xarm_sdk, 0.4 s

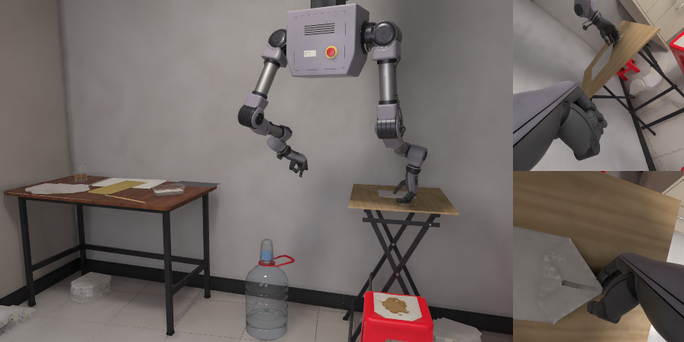R 358 -236 838, 12 76 -64, -10 -63 -77, 24, tips 15 27 124, 22 68 126, 5 64 125, -13 68 123, -33 71 111. L 300 243 904, 33 2 -94, -46 88 -14, 0, tips 21 -44 80, 20 -45 124, 5 -44 75, -11 -40 66, -27 -37 60. Base. Camera -1640 -644 1279, 85 50 -17, 51 -86 0
right.set_servo_cartesian([358.1, -236.1, 838.4, -129.8, -0.1, -9.2])
right.set_gripper_position(215)
right.move_thumb(15.3, 26.6, 124.5)
right.move_index(22.3, 67.9, 126.4)
right.move_middle(5.0, 63.8, 124.9)
right.move_ring(-12.6, 68.2, 122.7)
right.move_little(-33.0, 70.9, 110.8)
left.set_servo_cartesian([299.7, 242.6, 903.7, -171.3, 17.4, -149.5])
left.set_gripper_position(0)
left.move_thumb(21.0, -43.8, 80.4)
left.move_index(20.2, -45.0, 123.7)
left.move_middle(5.0, -43.8, 74.5)
left.move_ring(-11.3, -39.8, 66.0)
left.move_little(-27.0, -37.5, 59.9)
base.move(0.0, 0.0, 0.0)

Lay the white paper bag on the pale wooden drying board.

right.set_servo_cartesian([356.9, -236.4, 836.7, -141.3, 0.0, -9.2])
right.set_gripper_position(420)
right.move_thumb(15.1, 17.6, 124.4)
right.move_index(23.2, 76.8, 125.5)
right.move_middle(5.0, 83.0, 124.8)
right.move_ring(-13.9, 76.8, 121.6)
right.move_little(-34.6, 76.6, 109.4)
left.set_servo_cartesian([299.7, 242.7, 903.7, -171.2, 17.4, -149.5])
left.move_thumb(21.1, -44.4, 80.5)
left.move_index(20.3, -47.0, 124.1)
left.move_middle(5.0, -43.8, 74.4)
left.move_ring(-11.2, -40.2, 66.5)
left.move_little(-27.1, -37.4, 60.0)
base.move(0.0, -0.1, 0.0)
